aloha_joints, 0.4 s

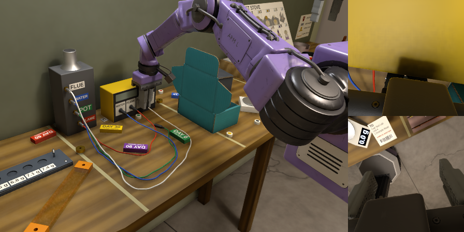R joints 144 55 51 76 67 132 146, 508 -419 345, 0 0 -100, 0 -100 0, 94. L joints 115 -7 -5 58 24 -61 32, 658 220 47, 9 2 -100, 27 -96 0, 10. Torso joints 740. Base. Camera -190 642 510, 74 -48 -47, -51 -86 7
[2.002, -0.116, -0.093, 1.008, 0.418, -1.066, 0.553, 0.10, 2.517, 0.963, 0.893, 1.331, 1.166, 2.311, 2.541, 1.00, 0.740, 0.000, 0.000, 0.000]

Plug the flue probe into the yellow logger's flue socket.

[1.935, -0.099, -0.102, 0.889, 0.418, -1.098, 0.566, 0.00, 2.497, 0.945, 0.897, 1.308, 1.174, 2.304, 2.540, 1.00, 0.740, 0.000, 0.000, 0.000]
